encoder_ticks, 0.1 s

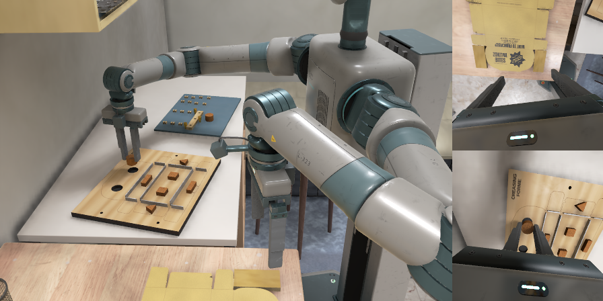R joints 77 38 -74 94 81 -99 -11, 647 -232 70, 0 0 -100, -90 43 0, 32. L joints 107 78 -84 141 110 -101 66, 355 366 207, 0 0 -100, 0 -100 0, 128. Torso joints 699. Base. Camera 516 980 761, -12 -86 -50, -99 16 -3
2930,2485,1205,3115,2964,925,1918,32,3264,2933,1089,3655,3296,903,2794,128,699,0,0,2048

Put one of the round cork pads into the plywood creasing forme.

2917,2484,1201,3112,2952,939,1916,0,3264,2934,1089,3655,3296,903,2794,128,699,0,0,2048
